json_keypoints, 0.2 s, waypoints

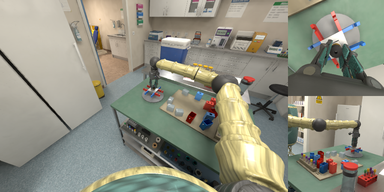R 873 -261 120, -1 -1 -100, -2 100 0, 31. Base. Head -12 40. Camera 134 -18 638, 75 -15 -64, -20 -98 0
{"arm": {"points": [874.1, -260.6, 240.1, 873.9, -286.7, 120.2, 873.0, -235.6, 120.0]}, "base": [0.0, 0.0, 0.000], "head": [-0.201, 0.694]}

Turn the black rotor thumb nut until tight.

{"arm": {"points": [874.2, -261.2, 240.6, 868.8, -284.5, 120.7, 877.9, -238.6, 120.5]}, "base": [-0.1, 0.0, 0.001], "head": [-0.184, 0.693]}
